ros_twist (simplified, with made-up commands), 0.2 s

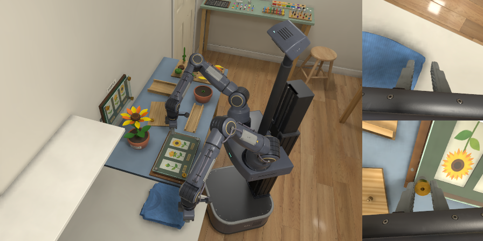R 473 -203 58, 0 0 -100, 13 99 0, 26. L 522 398 130, 0 0 -100, 21 98 0, 28. Base. Camera 697 913 1335, -17 -67 -72, -98 22 2

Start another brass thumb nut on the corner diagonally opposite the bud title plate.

right_twist: {linear: {x: -0.001, y: 0.000, z: -0.016}, angular: {x: 0.00, y: 0.00, z: 0.00}}
right_gripper: {position: 0.000}
left_twist: {linear: {x: 0.000, y: 0.000, z: 0.000}, angular: {x: 0.00, y: 0.00, z: 0.00}}
left_gripper: {position: 0.028}
cmd_vel: {linear: {x: 0.000, y: 0.000}, angular: {z: 0.00}}
